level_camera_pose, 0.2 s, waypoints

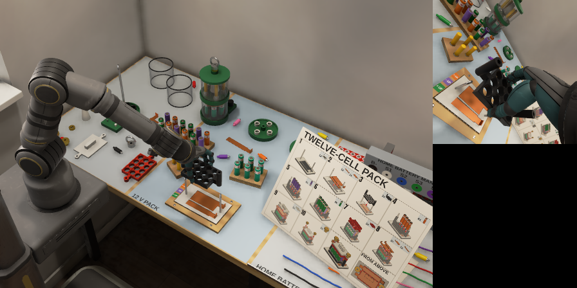R -44 1070 998, 16 98 -11, 57 0 82, 66, tips 13 1 105, 17 80 105, 4 80 105. Base. Camera 2029, 0 69 72, 100 0 0
R489768499516598489557500582066t500500500i500500500m500500500 B500500500

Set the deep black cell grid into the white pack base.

R490773497516598489557500582051t501522499i500486501m500492500
